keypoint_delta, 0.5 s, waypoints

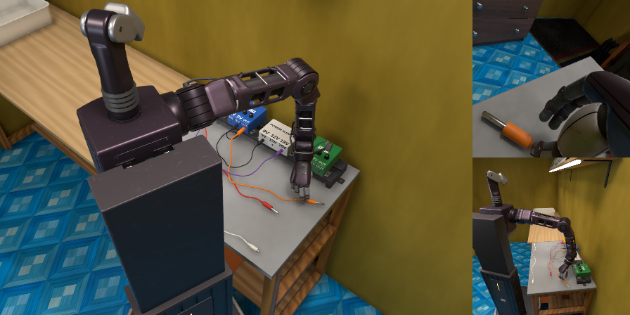R 236 1088 852, 17 98 -5, -27 0 -96, 20, tips 13 23 105, 20 56 105, 6 56 105, -8 34 55, -18 33 50. Base. Camera 1136, 0 73 68, 100 0 0

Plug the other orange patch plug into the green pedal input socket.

R503507497498501507495501499t499499500i500501500m500501500r500500500l501500500 B500500500
